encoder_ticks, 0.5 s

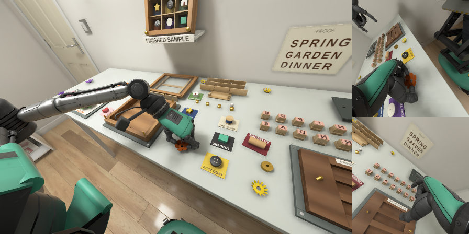R joints 126 73 -83 130 -101 86 -122, 481 -216 970, 0 0 -100, 100 -1 0, 57, tips 15 -2 124, 15 96 125, 6 43 74, -10 40 66, -22 39 59. L joints 107 86 -93 135 114 -60 -45, 371 179 824, 0 -1 -100, -6 100 -1, 20, tips 16 -22 107, 17 -72 108, 6 -44 74, -10 -40 66, -21 -39 59. Torso joints 128. Base. Head 31 30. Camera 202 47 1163, 57 45 -69, 50 -86 -15
3477,2875,1100,3531,900,3023,660,57,15,-2,124,15,96,125,6,43,74,-10,40,66,-22,39,59,3266,3030,992,3579,3347,1365,1530,20,16,-22,107,17,-72,108,6,-44,74,-10,-40,66,-21,-39,59,128,0,0,2048,2403,2386

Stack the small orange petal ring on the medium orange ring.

3477,2875,1101,3532,900,3024,660,57,15,-3,124,15,96,125,6,43,74,-10,40,66,-21,39,58,3297,3104,1040,3582,3391,1311,1552,19,16,-24,106,17,-71,107,6,-44,68,-10,-41,61,-22,-40,55,128,0,0,2048,2403,2386
